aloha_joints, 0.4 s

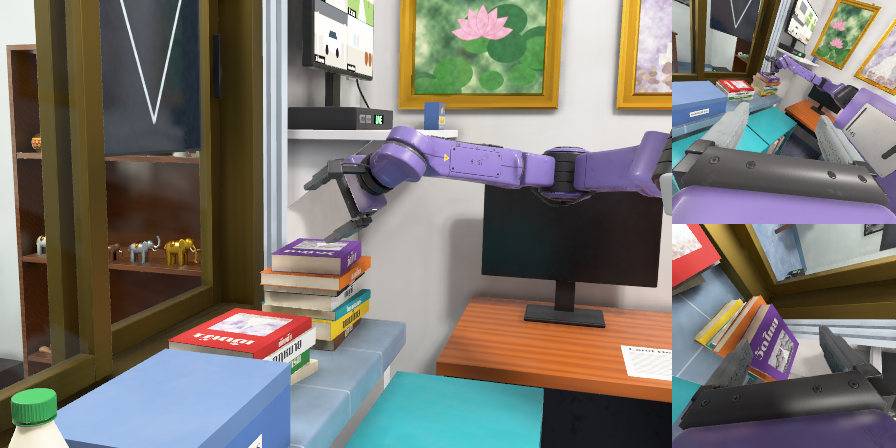R joints 117 106 69 108 0 94 -43, 424 -713 259, 31 -80 -51, 16 -49 86, 94. L joints 134 42 34 94 59 -86 106, 493 92 377, -21 -97 -7, -96 20 21, 94. Torso joints 786. Camera 963 394 410, -45 -88 -14, -89 45 1
[2.334, 0.740, 0.600, 1.635, 1.035, -1.505, 1.847, 1.00, 2.043, 1.850, 1.204, 1.878, 0.006, 1.634, -0.744, 1.00, 0.786]

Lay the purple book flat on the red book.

[2.334, 0.739, 0.600, 1.634, 1.035, -1.505, 1.847, 1.00, 2.077, 1.814, 1.223, 1.524, 0.132, 1.501, -0.832, 1.00, 0.786]
